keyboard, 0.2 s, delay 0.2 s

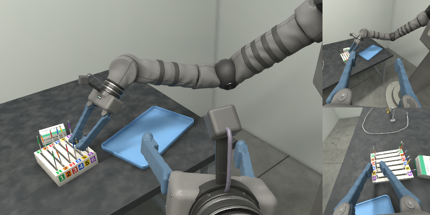R -264 496 637, -56 63 -54, -69 -1 72, 22. L 33 275 324, -7 29 96, 98 18 2, 124. Camera 585, -3 53 85, 100 6 0

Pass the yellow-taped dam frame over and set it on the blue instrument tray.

R> r11 x22 L> a3 f3 w9 k1 j2 x40
